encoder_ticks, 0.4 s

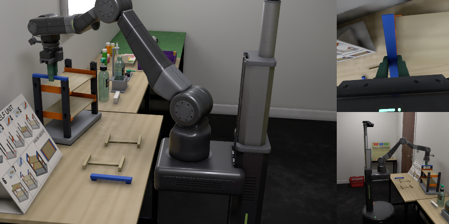R joints 22 52 47 0 80 -12, 645 -311 1074, 0 0 -100, -18 -98 0, 19. Torso joints 525. Base. Camera 35 1462 1669, 7 -92 -37, -100 -8 3
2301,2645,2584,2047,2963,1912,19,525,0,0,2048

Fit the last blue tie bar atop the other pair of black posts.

2302,2642,2578,2047,2972,1912,36,525,0,0,2048
